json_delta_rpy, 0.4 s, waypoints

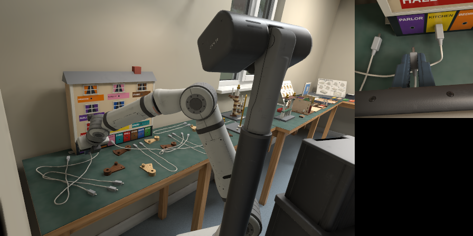R 492 497 806, 60 28 -75, 42 -91 0, 11. Base. Camera -331 391 1246, 89 -32 -32, -31 -95 9

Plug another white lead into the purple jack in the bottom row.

{"arm": {"position": {"x": 12.2, "y": 5.6, "z": -7.9}, "rotation": {"roll": 0.3, "pitch": -0.3, "yaw": -1.1}, "grip": 0.00}, "base": {"forward": -0.7, "left": 0.0, "turn_left": 0.0}}
